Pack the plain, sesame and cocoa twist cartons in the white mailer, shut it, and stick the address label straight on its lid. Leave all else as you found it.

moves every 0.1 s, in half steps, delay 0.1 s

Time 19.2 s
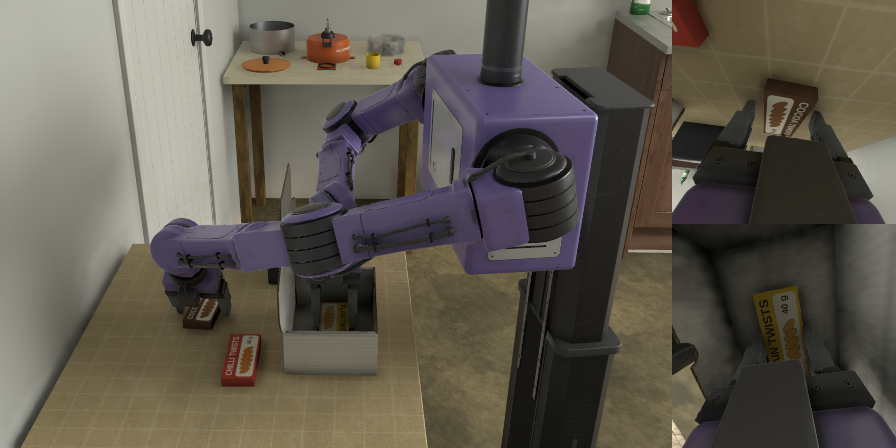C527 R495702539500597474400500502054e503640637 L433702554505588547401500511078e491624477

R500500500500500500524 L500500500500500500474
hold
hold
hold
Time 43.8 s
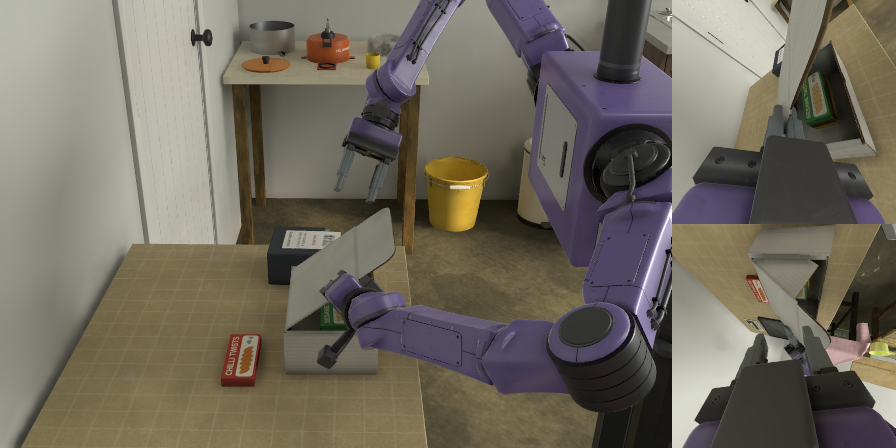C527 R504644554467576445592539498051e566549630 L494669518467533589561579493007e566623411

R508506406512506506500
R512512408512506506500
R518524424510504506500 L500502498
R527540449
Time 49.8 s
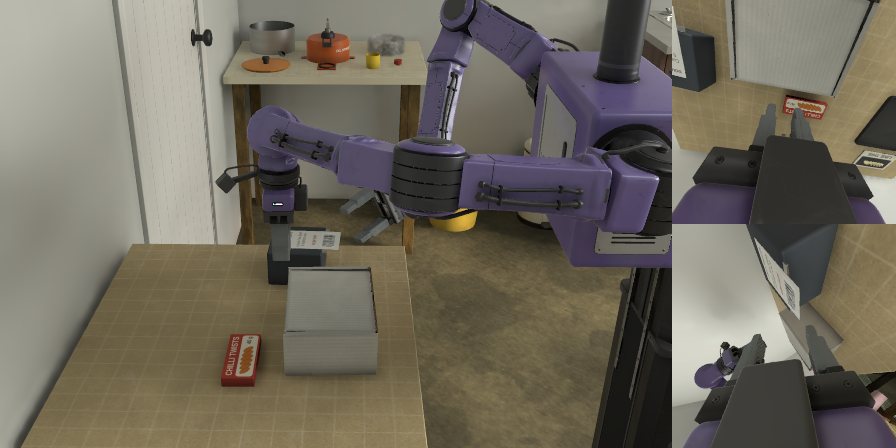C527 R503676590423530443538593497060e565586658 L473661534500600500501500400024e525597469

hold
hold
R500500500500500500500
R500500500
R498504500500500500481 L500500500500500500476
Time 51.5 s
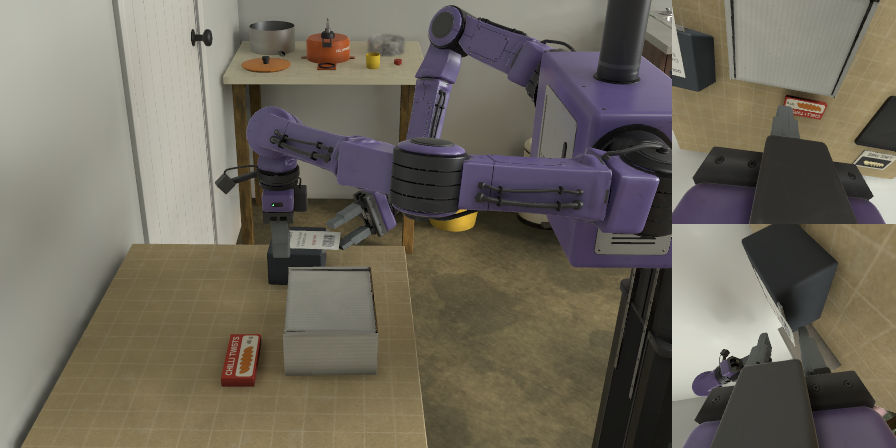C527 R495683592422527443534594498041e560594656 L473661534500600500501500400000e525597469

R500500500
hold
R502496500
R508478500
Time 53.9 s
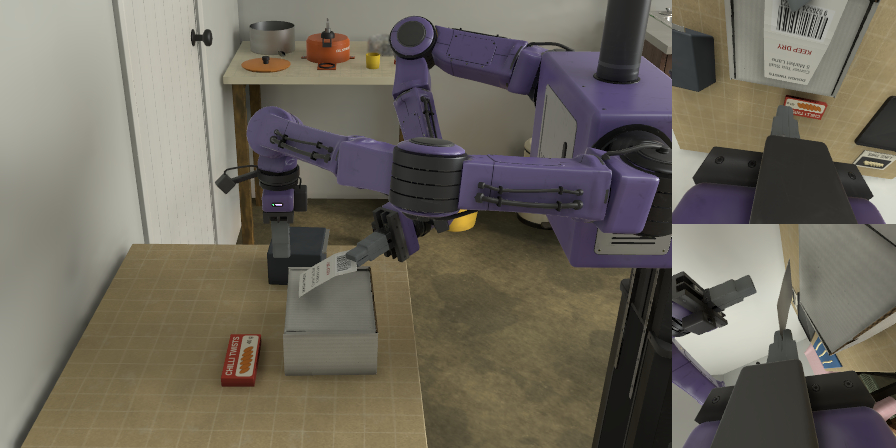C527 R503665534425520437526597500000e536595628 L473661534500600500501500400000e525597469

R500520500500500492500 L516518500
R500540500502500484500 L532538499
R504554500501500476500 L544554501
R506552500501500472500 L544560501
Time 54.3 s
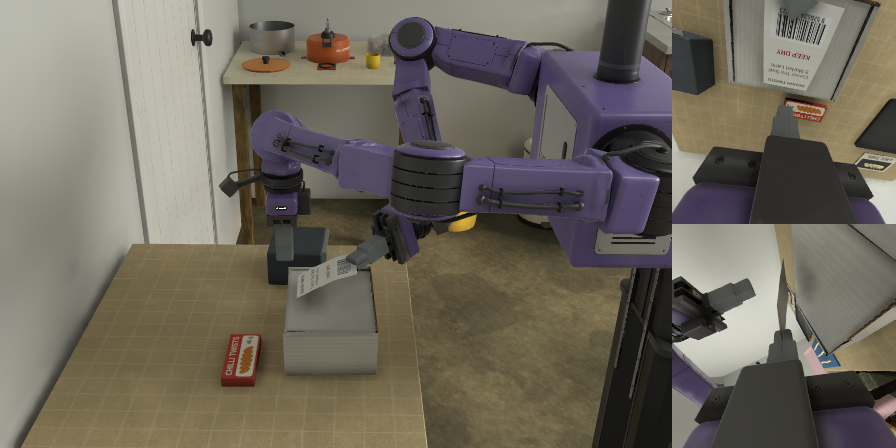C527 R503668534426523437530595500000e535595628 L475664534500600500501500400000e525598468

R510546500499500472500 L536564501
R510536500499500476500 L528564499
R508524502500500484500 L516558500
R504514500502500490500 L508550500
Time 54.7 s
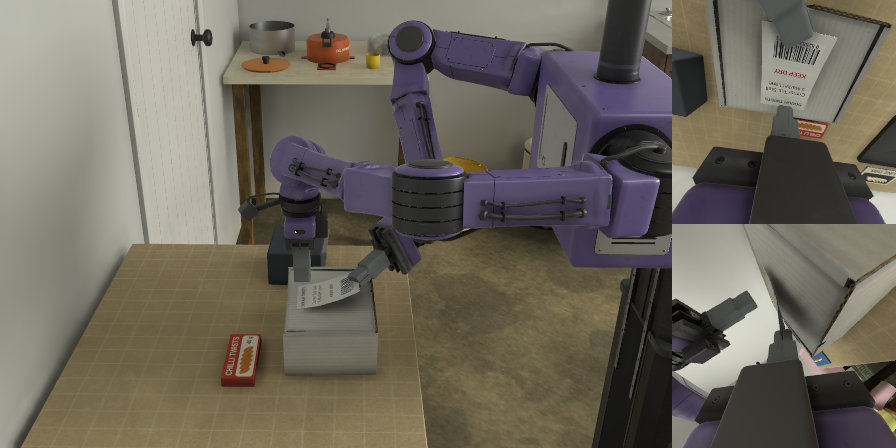C527 R504676534430535437545589500000e535597627 L482675534500600500501500400000e525603464

L502540500
R502502500 L500534500
L500520500
hold
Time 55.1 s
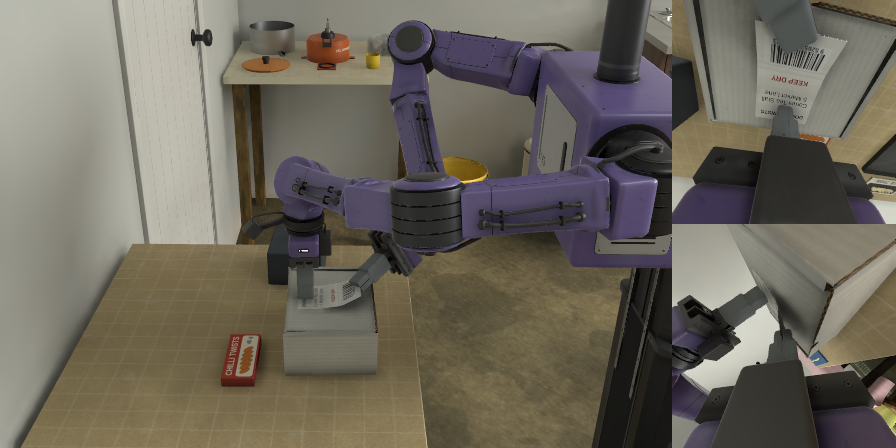C527 R505678534432538437549587501000e535596627 L483683534500600500501500400000e525607465

hold
R502502500500500500512
hold
R500500500
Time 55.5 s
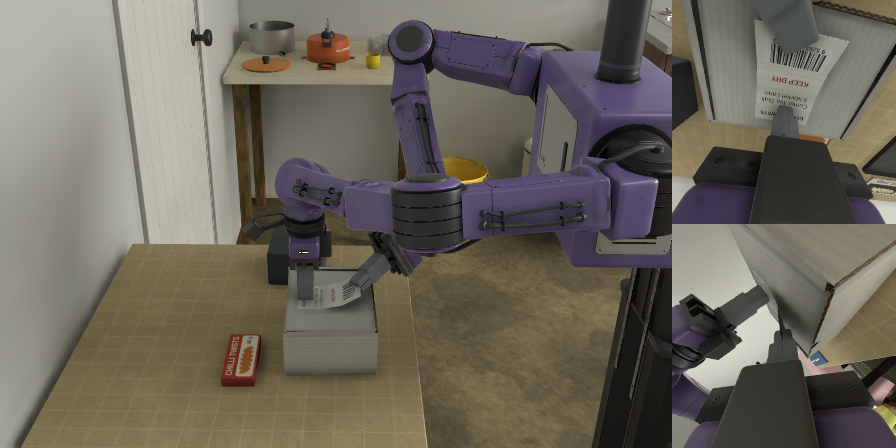C527 R505678534432538438548587501008e535597627 L483683534500600500502500400000e525607465

hold
R500500500
R520498502
R542498501500498502500 L500508500
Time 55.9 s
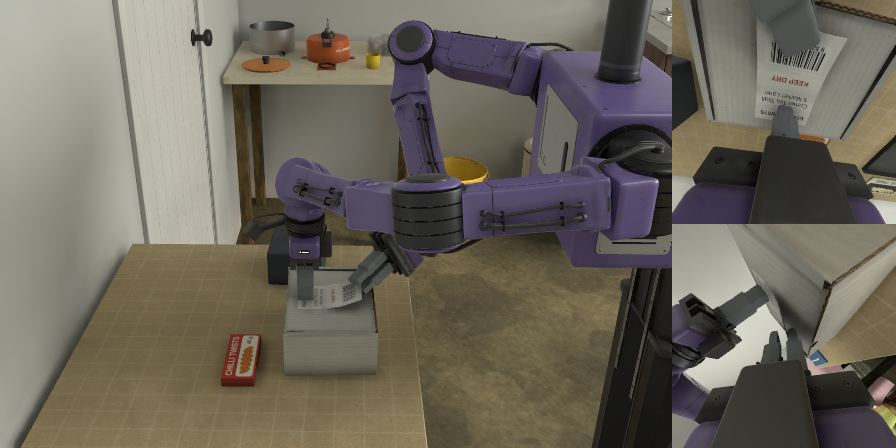C527 R505678534432538438548588501012e535597627 L483683534499600500502500400000e525607465

R560498501500498518500
R566502502499500532500 L500506500
R558514501499500538500
R542528501499502532500
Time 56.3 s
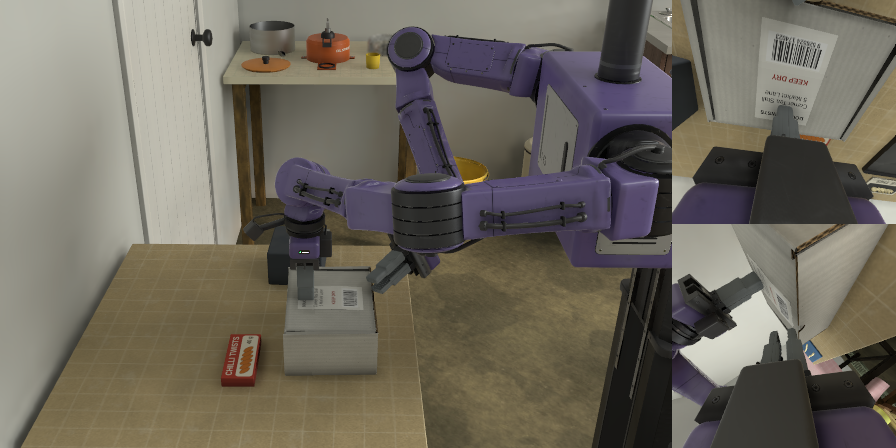C527 R514678534429532437540591501012e534601626 L483683534499600500502500400000e525607465

R520548500499500522500
R502560500 L502506500
R484548500 L506506500
R478526501 L514506500e502508492
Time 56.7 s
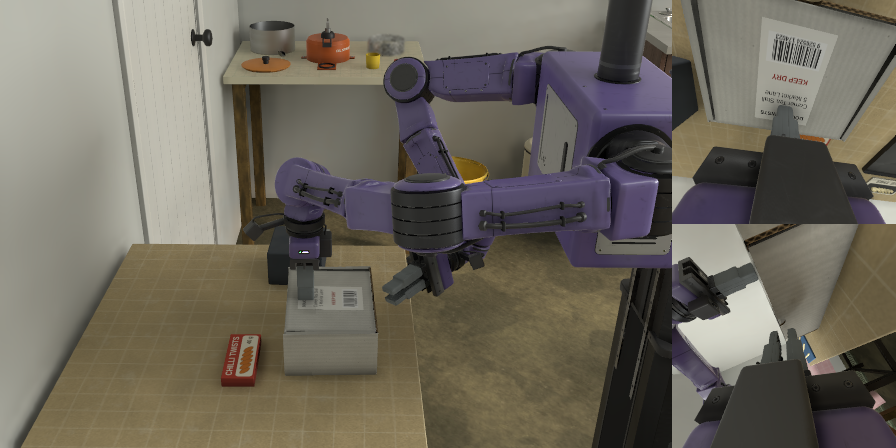C527 R519685534425520437526597500012e533614622 L483683534500600500502500400000e525607465

R480508500 L530506501e504510484
L544506501
L552506501
L554506501
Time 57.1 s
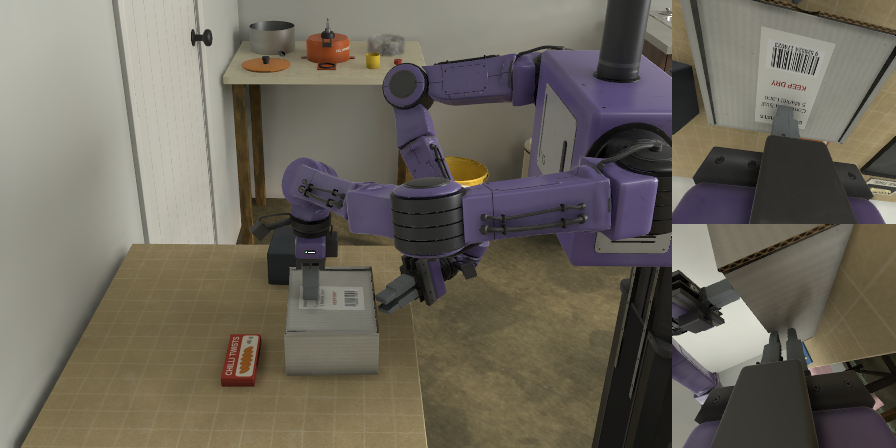C527 R516688534425520437526597500012e533615621 L486683534499600500502500400000e526608463

L552506501
L550506501
R498500500 L550506501
L552506501
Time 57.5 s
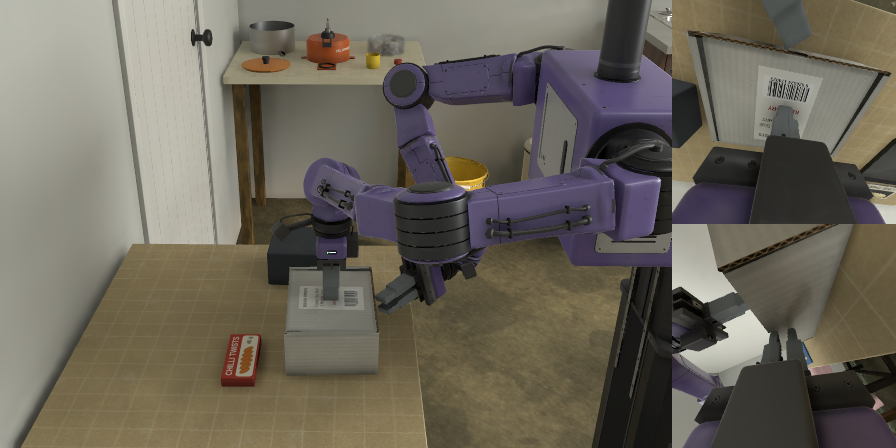C527 R516688535425520437526597500012e533615621 L496684534499600500502500400000e527608458

L548502501
L544496499
R506498500 L528474493
R516496504 L512448486
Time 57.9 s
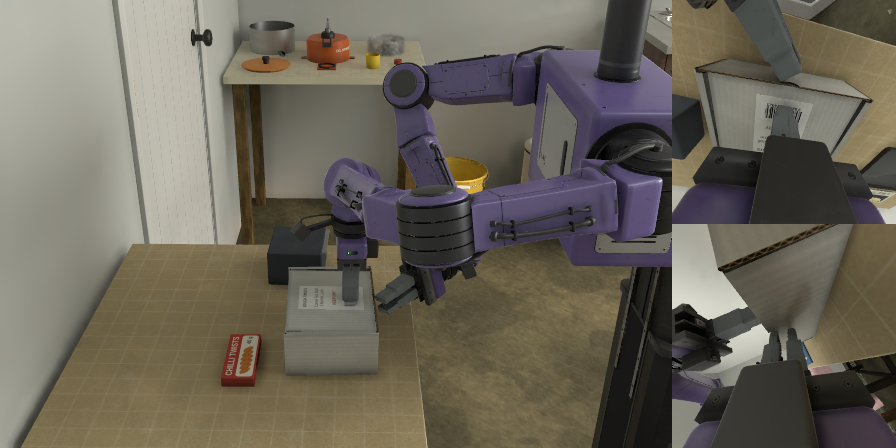C527 R516688535425520437526597500012e533615621 L503684534499600500501500400000e527608456

R526492507 L497432472
R532488511 L487430458
R532480515 L469438437
R528474519 L452446417
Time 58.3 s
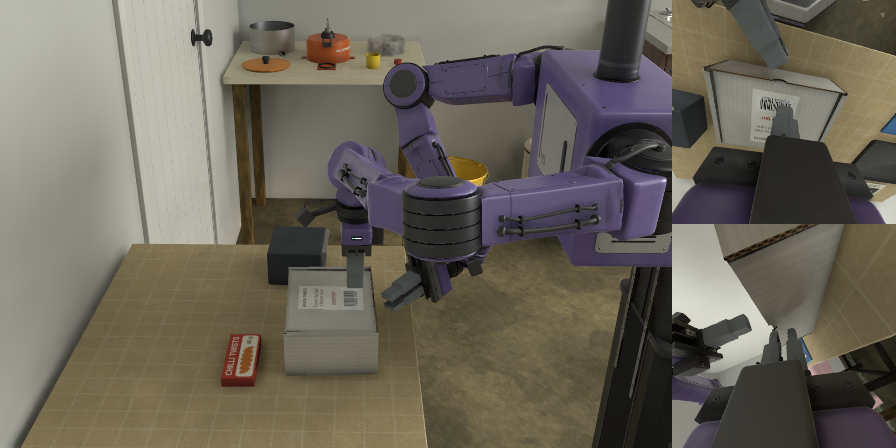C527 R521686536425520437526597500012e534615623 L503672529500600500501500400000e529601449

R525468523 L438454401
R523466525 L436458397
R523468523 L442462407
R518474520 L452468425
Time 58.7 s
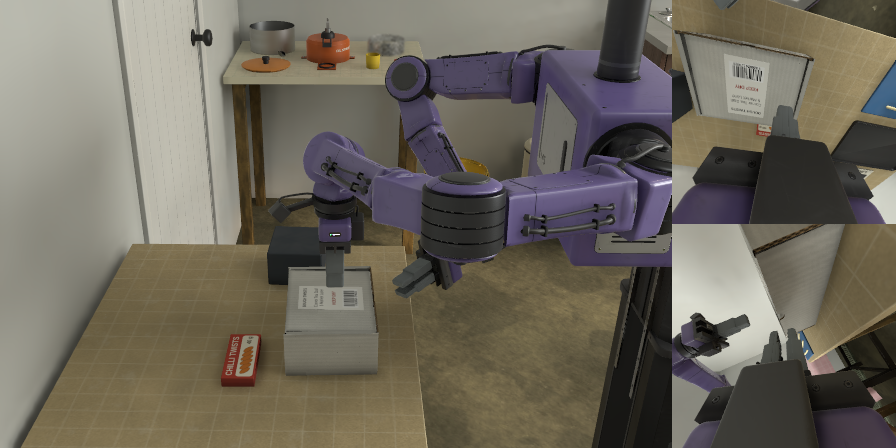C527 R525681540425520437526597501012e536611628 L493664512500600500501500400000e534596439

R512484512 L469480453
L485490478
hold
hold
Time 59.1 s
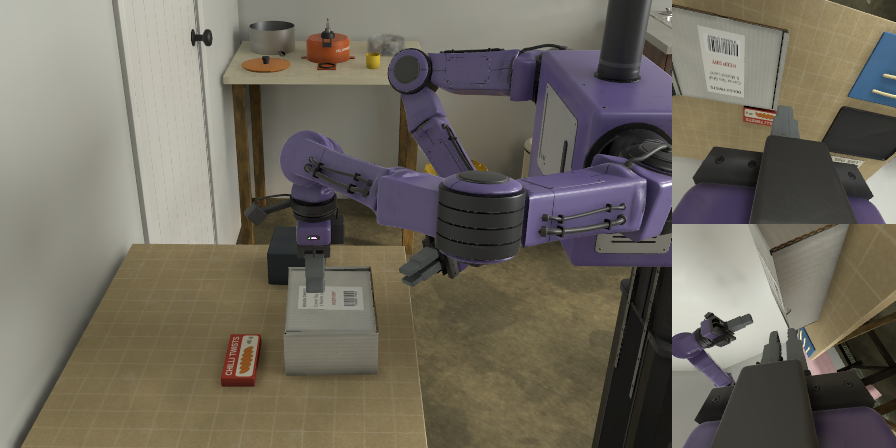C527 R527678542425520437526597501012e536610630 L488660504500600500501500400000e536594436

hold
R508494504500500500538 L502488484500500500540
R514488510 L501476466500500500540
R518484512 L501466452500500500540
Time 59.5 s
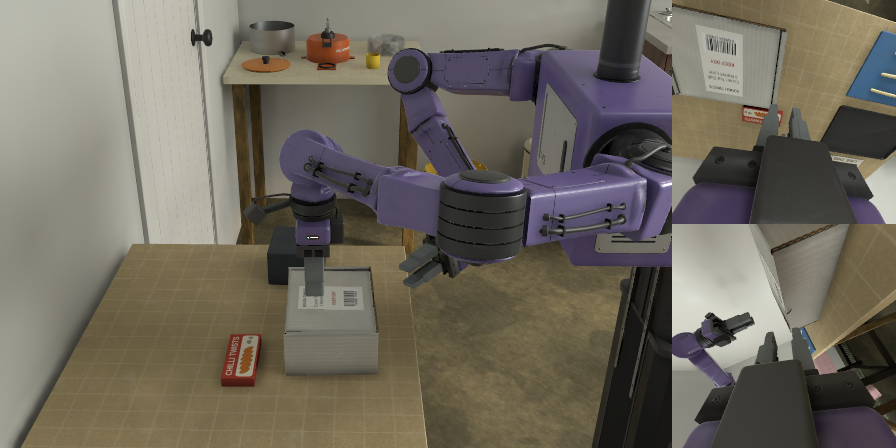C527 R528677543425520437526597500050e537610631 L488659502500600500501500400040e537593434

R516484512 L501466452500500500520
R512488508 L501478468
L500490486
hold
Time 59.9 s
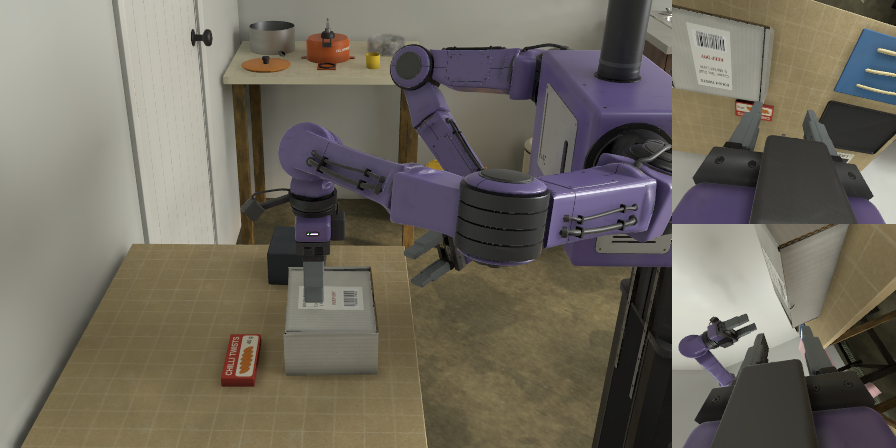C527 R531675544425520437526597501050e538609633 L488654495500600500501500400060e540591430

hold
R500500500
hold
hold
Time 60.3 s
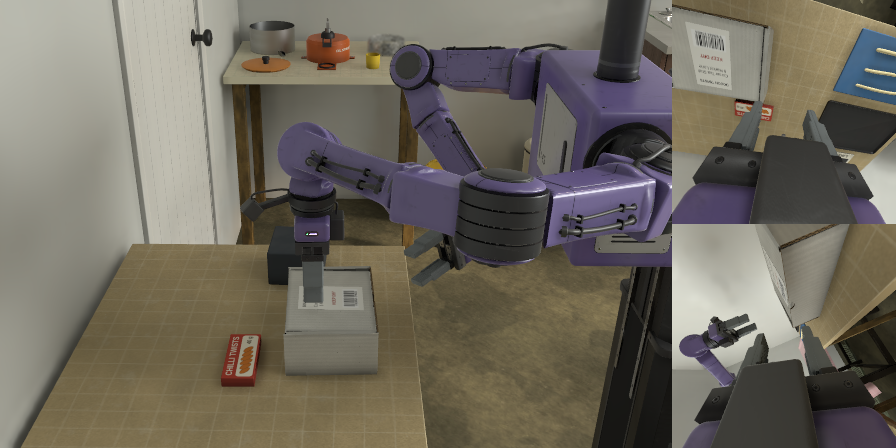C527 R531675544425520437526597500050e538609633 L488654495500600500501500400060e540591430

hold
hold
hold
hold
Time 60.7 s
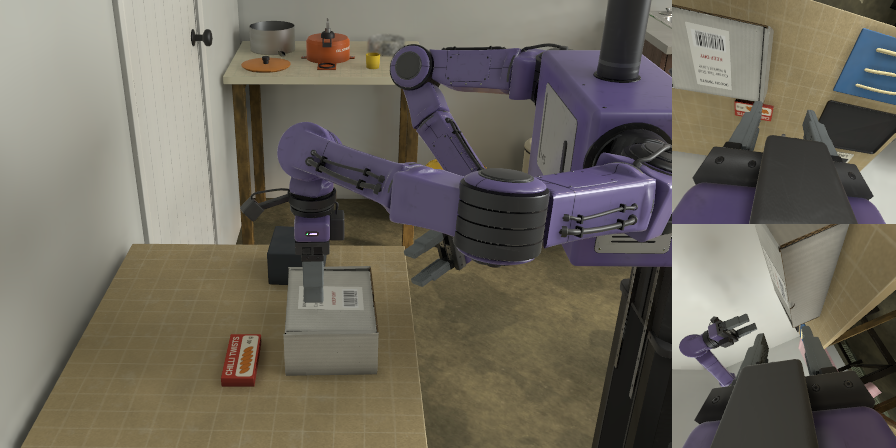C527 R530675544425520437526597500050e538609633 L488654495500600500501500400060e540591430

hold
hold
hold
hold
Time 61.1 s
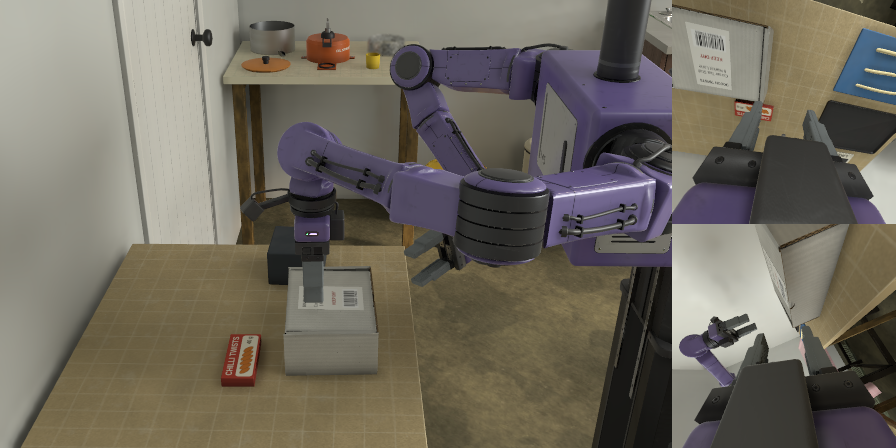C527 R530675544425520437526597500050e538609633 L488654495500600500501500400060e540591430

done
